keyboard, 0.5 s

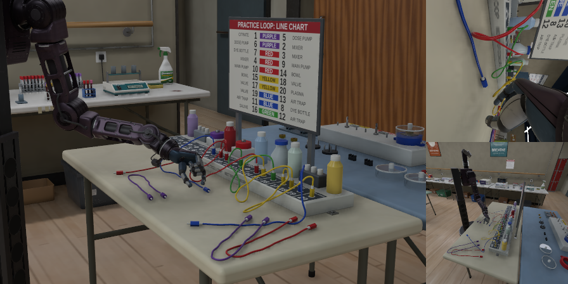R -50 484 1588, 25 65 -71, 96 -10 25, 13, tips 13 21 104, 13 58 105, 5 37 62, -9 34 56, -18 33 50. Base. Camera 526, 0 22 97, 100 0 0

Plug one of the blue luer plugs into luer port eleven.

> d12 f2 w54 k2 q11 j1 x1
